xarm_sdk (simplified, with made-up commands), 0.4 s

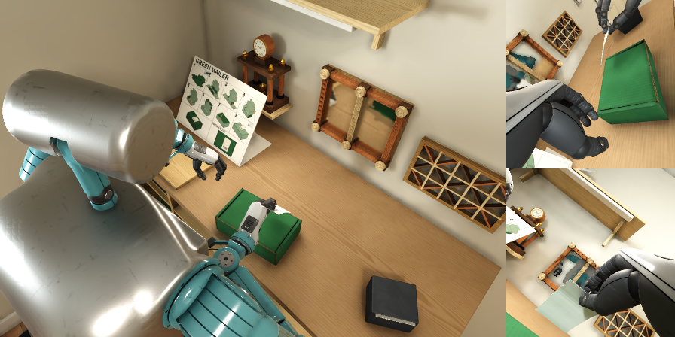R 413 -44 189, 82 9 -57, 57 6 82, 0, tips 15 42 124, 21 53 125, 4 54 125. L 416 195 158, 5 -6 -100, -64 77 -8, 29, tips 15 -24 124, 21 -69 125, 4 -69 125. Base. Camera -79 -398 1000, 53 44 -73, 64 -77 0
right.set_servo_cartesian([413.0, -43.9, 189.5, 124.7, 0.1, 96.0])
right.set_gripper_position(0)
right.move_thumb(14.9, 42.4, 123.7)
right.move_index(20.7, 53.5, 125.1)
right.move_middle(3.8, 54.0, 124.8)
left.set_servo_cartesian([415.7, 194.9, 158.0, -175.2, 0.1, -140.2])
left.set_gripper_position(258)
left.move_thumb(15.4, -24.5, 124.5)
left.move_index(21.3, -68.6, 125.3)
left.move_middle(4.2, -68.7, 125.2)
base.move(0.0, 0.0, 0.0)

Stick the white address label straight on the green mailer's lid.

right.set_servo_cartesian([415.7, -14.0, 179.2, 125.2, 0.2, 94.9])
right.move_thumb(15.9, 50.3, 121.7)
right.move_index(20.3, 47.4, 122.8)
right.move_middle(4.1, 50.9, 123.4)
left.set_servo_cartesian([415.5, 194.7, 157.9, -175.2, 0.0, -140.2])
left.set_gripper_position(256)
left.move_thumb(15.6, -24.3, 124.5)
left.move_index(21.3, -68.3, 125.4)
left.move_middle(4.2, -67.9, 125.2)
